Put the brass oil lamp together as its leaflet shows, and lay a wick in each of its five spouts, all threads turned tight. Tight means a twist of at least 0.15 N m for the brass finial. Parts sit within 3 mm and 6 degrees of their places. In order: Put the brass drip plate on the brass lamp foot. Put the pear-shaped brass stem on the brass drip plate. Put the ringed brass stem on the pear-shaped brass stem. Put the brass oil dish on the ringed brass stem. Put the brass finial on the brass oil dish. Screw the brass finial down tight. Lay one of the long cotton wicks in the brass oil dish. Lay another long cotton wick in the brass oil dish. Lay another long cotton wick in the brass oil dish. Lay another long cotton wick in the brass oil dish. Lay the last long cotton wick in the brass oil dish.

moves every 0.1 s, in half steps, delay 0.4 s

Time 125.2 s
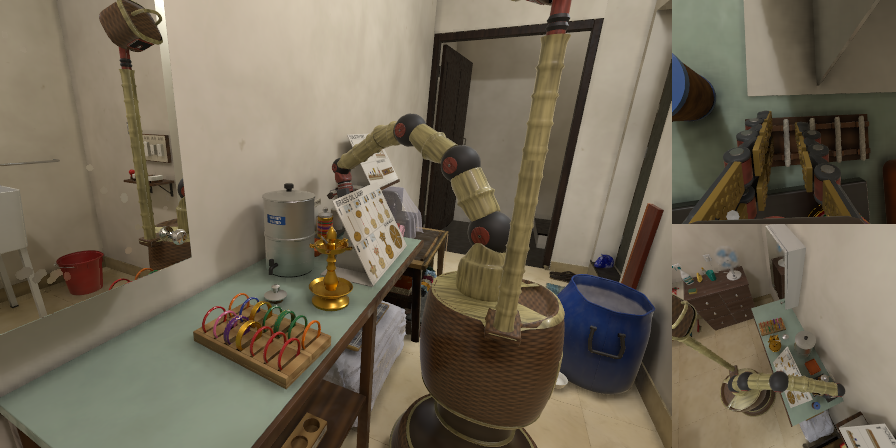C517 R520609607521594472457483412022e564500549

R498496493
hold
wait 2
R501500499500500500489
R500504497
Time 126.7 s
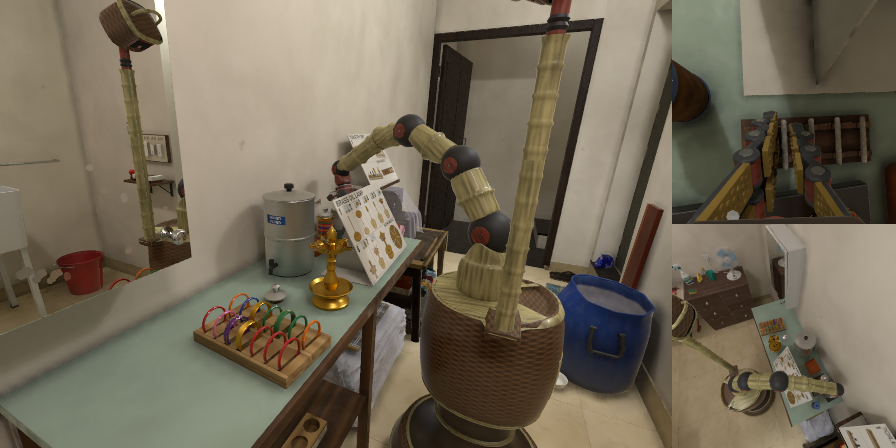C517 R520612606521594472457483412011e563501549

R501498496
R503498497500500500489
hold
hold
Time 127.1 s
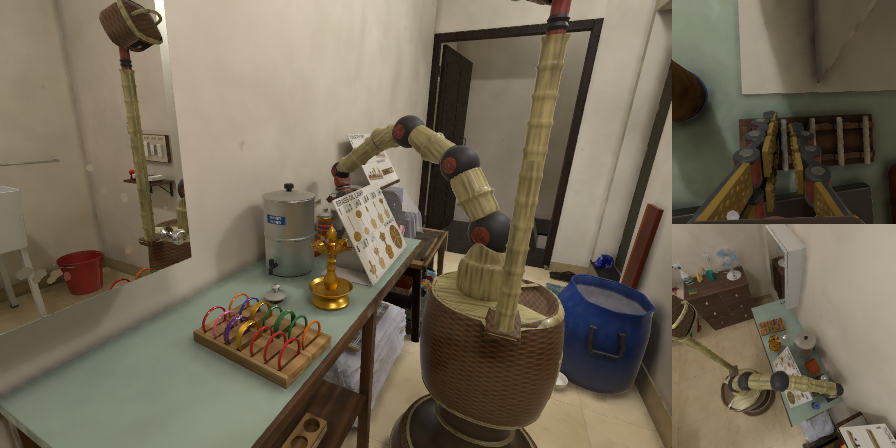C517 R519613606521594472457483412011e563502550

hold
hold
R500496497
hold
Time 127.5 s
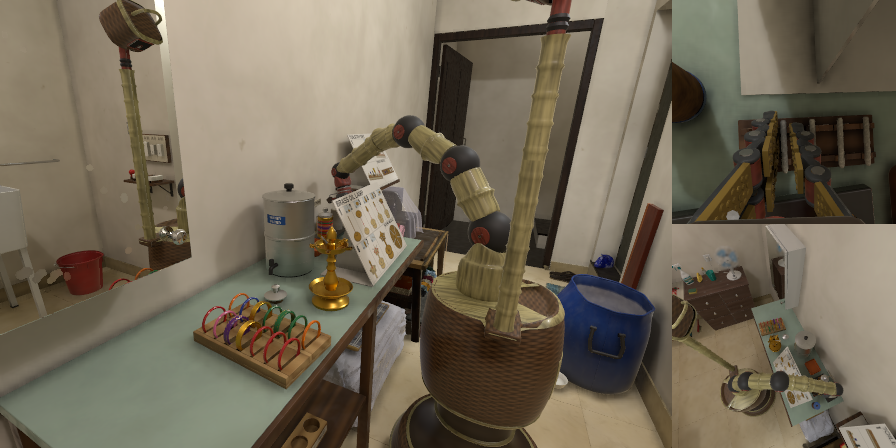C517 R520614605521594472457483412011e563502550

hold
hold
hold
hold
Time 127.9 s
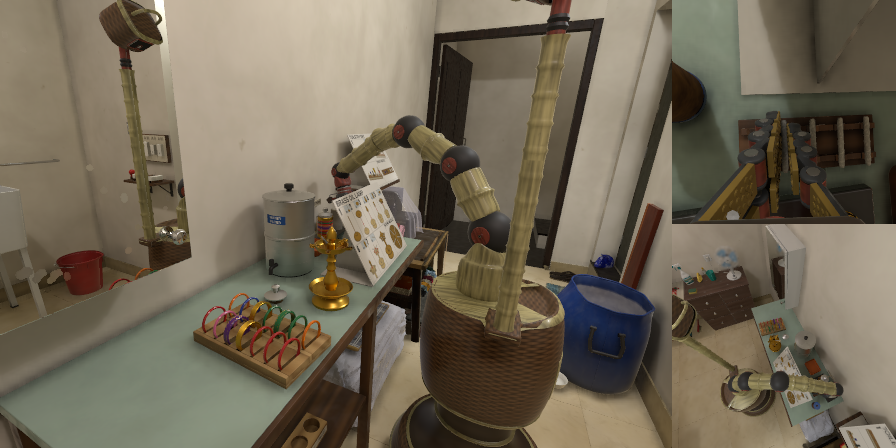C517 R519614605521594472457483412005e563502550

hold
R501470499
R501440496
R498416487500498500500
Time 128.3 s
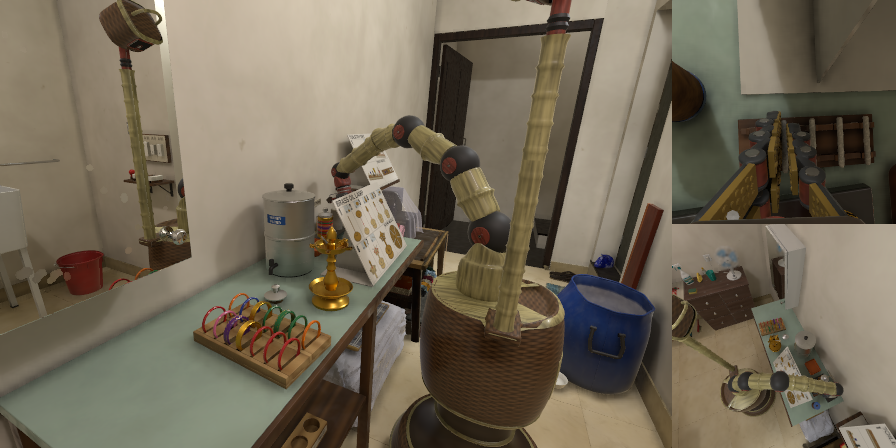C517 R519614605521594472457483412004e563502550

R496412475499492501500
R492416468500476503500
R489424462500458503500
R486428454500446503500
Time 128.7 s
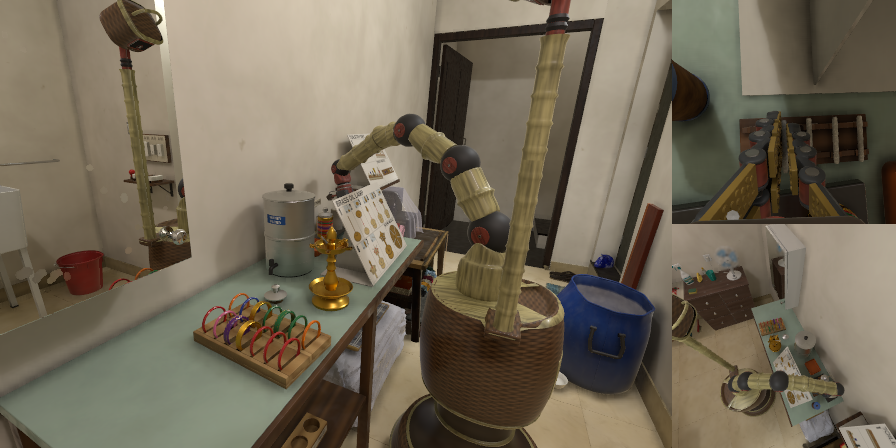C517 R519606605521594472457483411004e565497547

R486426448500440503500
R486422442500438506500
R486422442500438506500
R486422442500438506500
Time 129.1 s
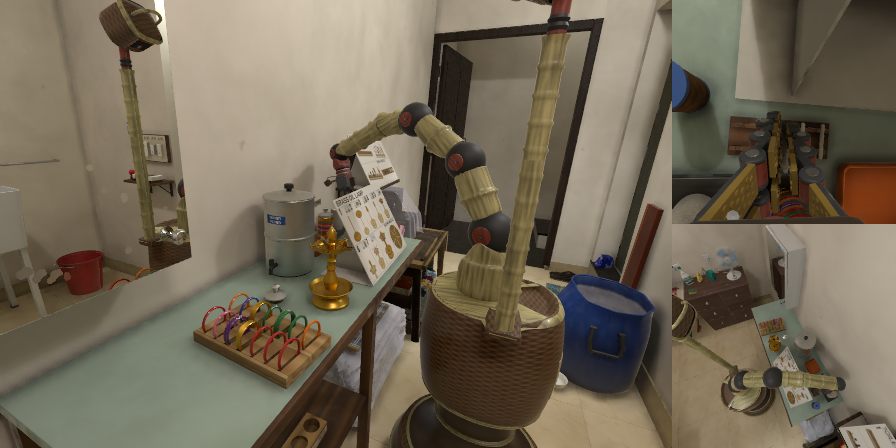C517 R518590599524594477477483404004e566489537

R484424444499438504500
R484424444499438504500
R484424444500440506500
R484426441500440506500
